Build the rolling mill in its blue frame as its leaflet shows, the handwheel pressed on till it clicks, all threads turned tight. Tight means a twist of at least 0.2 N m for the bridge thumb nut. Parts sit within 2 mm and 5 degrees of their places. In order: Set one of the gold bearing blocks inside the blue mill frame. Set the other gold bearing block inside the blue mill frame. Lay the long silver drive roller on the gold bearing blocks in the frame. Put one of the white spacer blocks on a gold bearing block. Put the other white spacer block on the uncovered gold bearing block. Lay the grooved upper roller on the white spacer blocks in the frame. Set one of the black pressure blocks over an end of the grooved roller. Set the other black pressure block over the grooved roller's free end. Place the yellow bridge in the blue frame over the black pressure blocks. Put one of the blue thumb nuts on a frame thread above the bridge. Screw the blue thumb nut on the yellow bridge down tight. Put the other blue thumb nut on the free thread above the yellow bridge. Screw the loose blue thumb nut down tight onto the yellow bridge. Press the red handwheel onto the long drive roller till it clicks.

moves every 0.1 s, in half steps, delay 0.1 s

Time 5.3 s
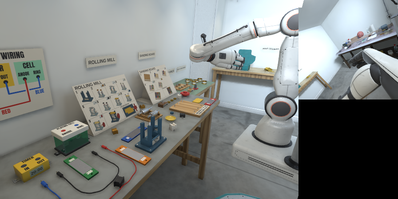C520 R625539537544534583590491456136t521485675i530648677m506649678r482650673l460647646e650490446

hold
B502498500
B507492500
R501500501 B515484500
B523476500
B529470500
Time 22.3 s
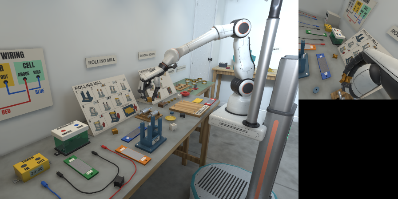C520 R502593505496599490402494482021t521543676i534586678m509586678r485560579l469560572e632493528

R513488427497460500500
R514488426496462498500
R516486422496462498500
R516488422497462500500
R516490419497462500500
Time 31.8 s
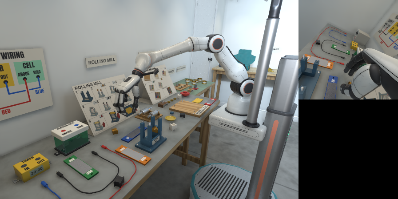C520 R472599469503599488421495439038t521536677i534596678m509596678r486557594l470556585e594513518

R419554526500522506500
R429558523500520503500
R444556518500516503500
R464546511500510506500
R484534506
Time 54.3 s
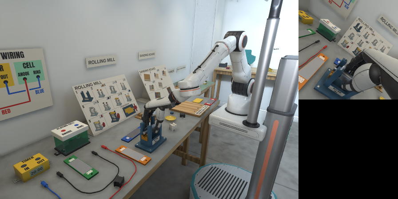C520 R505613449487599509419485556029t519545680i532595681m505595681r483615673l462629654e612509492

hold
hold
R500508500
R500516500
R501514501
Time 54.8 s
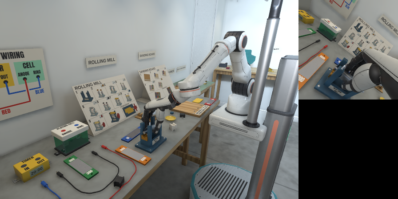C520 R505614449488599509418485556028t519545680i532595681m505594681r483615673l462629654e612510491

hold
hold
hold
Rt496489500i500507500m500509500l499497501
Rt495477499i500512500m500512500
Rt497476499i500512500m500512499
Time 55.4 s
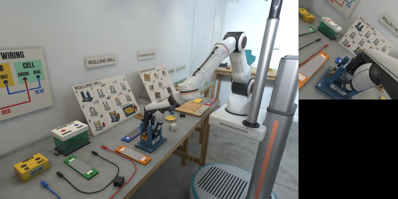C520 R505616449488599509418485555028t519546680i532595681m505595681r483615673l462628654e612510491

R501500501t498475498i500508500m500507500
R501504501t498486497i499500499m500500499
Rt499501498i499498498m500498498
Rt500510499i499498498
Rt501511499i499499498
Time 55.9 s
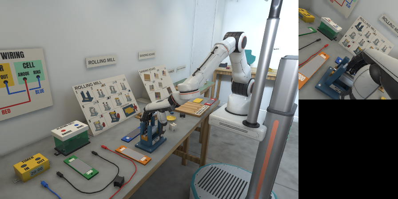C520 R505616449488599509418485555067t514517677i531605680m505605680r483615673l461626655e612510491

Rt500508499m501500499
hold
Rt500502500
hold
R501496501
R501484501
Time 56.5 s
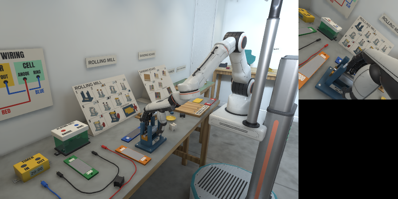C520 R505616449488599509418485555053t515529676i530604678m506604678r483615673l461626655e612510491

R501470501
R501452501
R501440501
R501434501
R501438501
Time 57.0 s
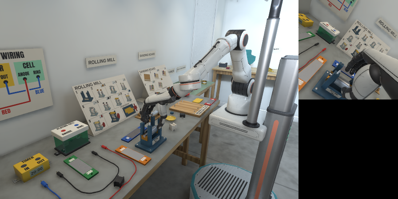C520 R505605449488599509418485555053t515529676i530604678m506604678r483615673l461626655e614508493

R501452501
R501468501
R501484501
hold
hold
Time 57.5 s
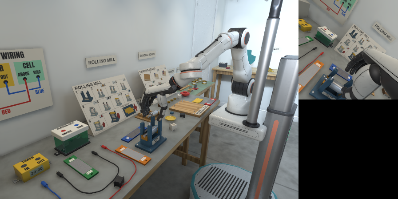C520 R505596449488599509418485555053t515529676i530604678m506604678r483615673l461626655e616506495

hold
hold
R504482510t506503500i504496500m503496500r502449466l506455495
R507468523500498500500r503442421l510428464
R517462549500490500500t505503500i503496500m502496500l508440428
R528466574499484499500t502502500i500496500m500495500l503477436
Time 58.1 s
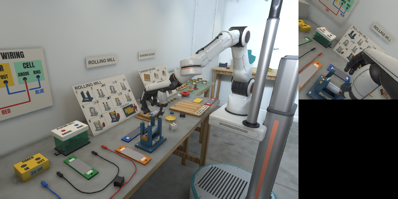C520 R506592452488599509417485554048t520532676i534600678m509601678r483557615l469563635e618504497

R534472593497480500500t501502500i500497500
R537484599499478499500t500504500
R536494601499476499500t501510499i500495499m500496499r500500498l500500498
R538498603499476499500t500501500i500499500m500500501r500499500l501500500
R538500603501476499500t500505499i500497499m500497499r500500499l500500499
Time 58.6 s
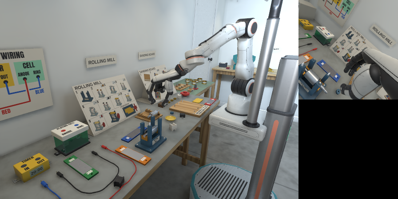C520 R515587477487599505407487535035t522539676i534595677m509595677r486557593l470555584e636493517

R536502601501474499500t499497501i500502501m500502501r500500501l500500501
R535504600500474497500
R534504598500476497500t500497501
R532506587500478500500m500501500
R526506571500482500500
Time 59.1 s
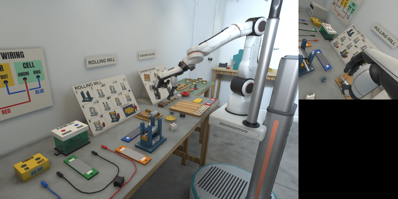C520 R524589504488599501401488511039t521537677i534596678m509597678r486557594l469555585e656490530

R522504558501486499500
R518502551501488499500
R517504546501488499500
R515504541501488499500
R515504541501490499500
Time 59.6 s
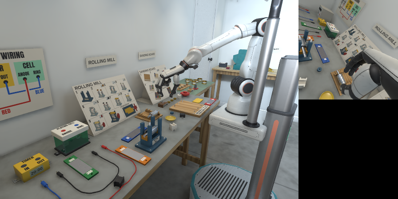C520 R530590518488599500401488497039t521536677i534596678m509597678r486557594l469555585e665491530

R516504542501490499500
R516504542500488497500
R516504545500488497500
R517506549501486499500
R520508552501484499500
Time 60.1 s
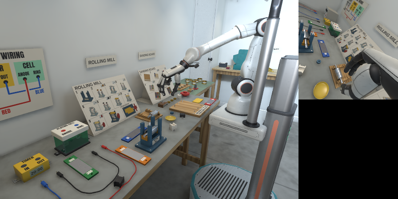C520 R534592529490599499402490486039t521536677i534596678m509597678r486557594l469555585e667491527

R522510561501482499500
R524510569501480499500
R529512581500476497500
R531514590500474497500
R534516598502472496500
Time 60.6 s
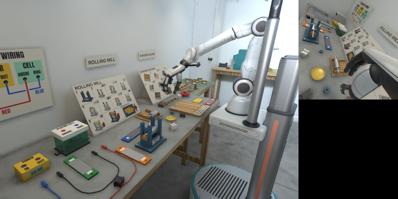C520 R540594548490599497406490467039t521536677i534596678m509597678r486557594l469555585e662490525

R536518601502470496500
R538520600503470495500
R539520602503472495500
R538520603502472493500
R536520601502472493500
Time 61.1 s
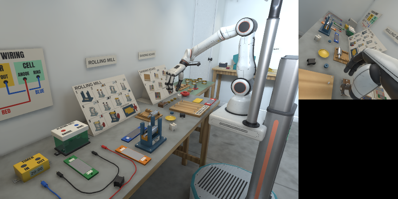C520 R549598572491600495417490445039t521536677i534596678m509597678r486557594l469555585e647490535

R536522601503472495500
R538522600503472495500
R539524599503472495500
R539526599503474495500
R537528599503476495500
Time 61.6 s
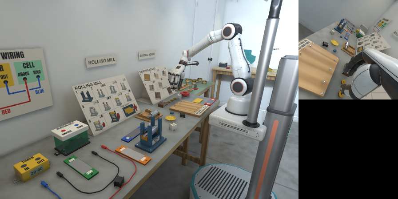C520 R559604602494600494436492423039t521536677i534596678m509597678r486557594l469555585e634496556

R535528594503476495500
R534530587503478495500
R532532578503482495500
R522532555503486495500
R514528531504492496500
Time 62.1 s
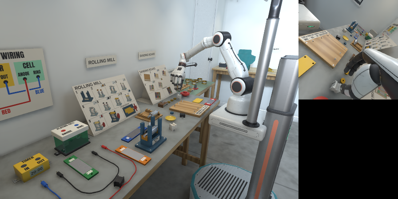C520 R568612625496600494452493413039t521536677i534596678m509597678r486557594l469555585e627508576

R505516512
R504504502
hold
R501498499
hold
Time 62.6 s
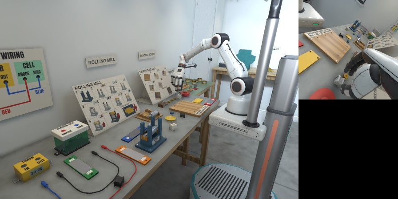C520 R569615628497600496454495411039t521536677i534596678m509597678r486557594l469555585e626511579

hold
hold
R502500496
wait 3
R501518492
R502540485500502500500
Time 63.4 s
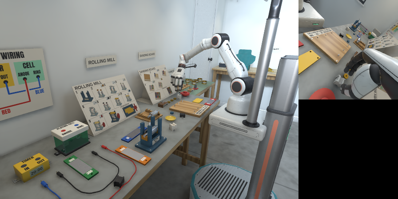C520 R569615628498600496454495411039t521536677i534596678m509597678r486557594l469555585e626511579

R502550487
R502542496
R501528499
R501514499499500501500
hold
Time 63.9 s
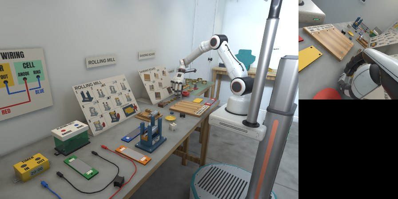C520 R569626626498600495453495412039t521536677i534596678m509597678r486557594l469555585e625513581

hold
hold
Rt500506500i500494500m500495500
hold
Ri500494500m500495500
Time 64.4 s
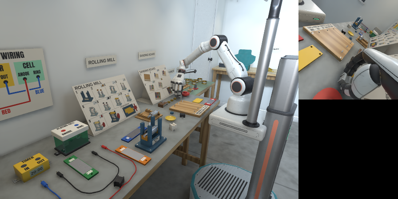C520 R569626626498600495453494412034t522539677i534593678m509594678r486557594l469555585e625513582

Rt500505500i500493500m500495500
Ri500494500m500495500
Rt499500500i500498500m500495500
Rt500503499i500497499m500499499
Rt501508497i499495498m500498498r500500498l501500498
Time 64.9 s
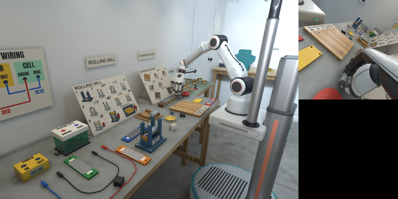C520 R569626626498600495453494412025t521542677i534587679m509588679r486557594l469555585e625513582

Rt501514497i499493498m500496498r500500496l501501496
Rt502514496i499493498m500495498r500500496
Rr500500496l501501496
Rt502513497i499492498m500494498r500500496l501501496
Rr500501496
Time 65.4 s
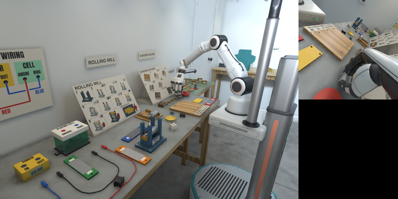C520 R569626626498600495453494412022t521544676i534587678m509589678r486557589l470556581e625513582

Rr500501496l500501497
Rm499495498r500501496l500501497
R500492497
R500482497r500501496l500501497
R498470486
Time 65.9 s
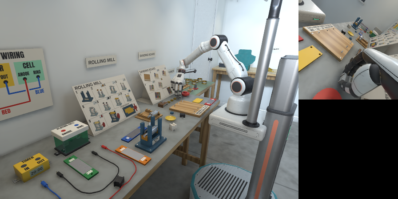C520 R569625626498600495453494412022t521544677i534587679m509588678r486558583l469558575e625513581

R492460470
R482456447r499502498l500501498
R475454426500502500500
R471456410
R470462406500502500500
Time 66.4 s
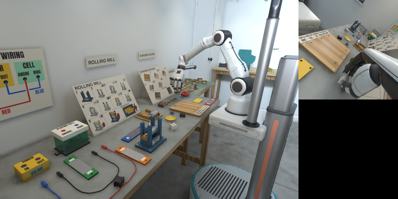C520 R564615612498600496452495412022t521544677i534586679m509588678r486560579l469560572e627506572

R469466405
R469468405497502500500
R469470405
R468472400499502501500
R468474400497504503500
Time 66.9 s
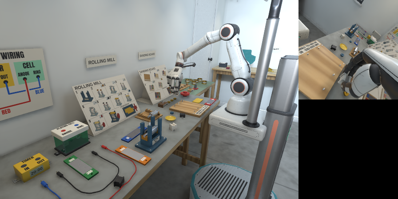C520 R556607589499600496451496413022t521544677i534586679m509588678r486560579l469560572e630497555

R468474403
R466476402497502503500
R469478402499502501500
R469478402499504501500
R468476400
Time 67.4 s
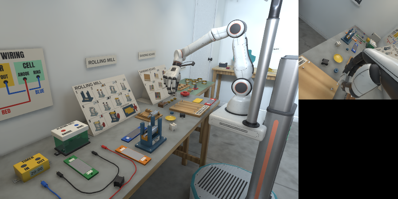C520 R546600559499600496449496414022t521544677i534587679m509588678r486560579l469560572e636493542

R468478400497502503500
R466478402497502503500
R466478402497502503500
R466478402497504503500
R468480400
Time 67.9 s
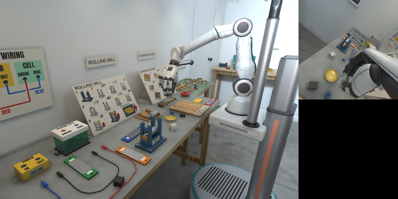C520 R537595535499600496447496415022t521544677i534587679m509588678r486560579l469560572e640491534

R468480403498502504500
R468480403498502504500
R466480402
R466482402497504503500
R465482400
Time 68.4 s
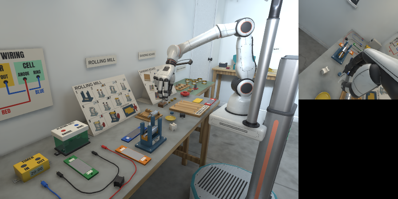C520 R527590505499600497445497417022t521544677i534586679m509588678r486560579l469560572e639491530

R468484400496502504500
R468486400496502504500
R466486402
R465488400497502503500
R465492403t503513496i498492497r500501500
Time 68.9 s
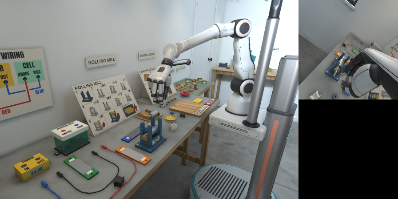C520 R519587480499600496443496418022t521544677i534586679m509588678r486560579l469560572e632493526

R470498412498502504500
R476504431
R483512454497502503500
R491512478
R496504493
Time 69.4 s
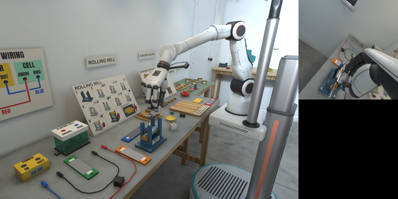C520 R511588458499600496442496419022t522544676i534587678m509588677r486561579l469560572e623496520

R500500500
hold
hold
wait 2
R501498504
hold
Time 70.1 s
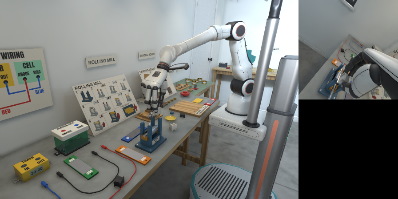C520 R511589458498600495442495419022t522544676i534587678m509588677r486561579l469560572e622496519

hold
hold
R503504500500502500500
R501510499500504500500
R503516500
R501520501
